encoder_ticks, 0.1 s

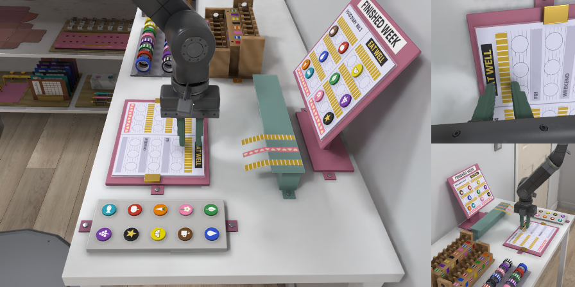R joints -5 52 88 0 40 103, 567 -19 34, 1 0 -100, -99 14 0, 22. Torso joints 479. Camera 482 -629 564, 17 73 -66, 98 -18 5
1988,2635,3051,2050,2502,3224,22,479

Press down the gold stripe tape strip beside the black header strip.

1978,2640,3039,2048,2497,3236,22,479
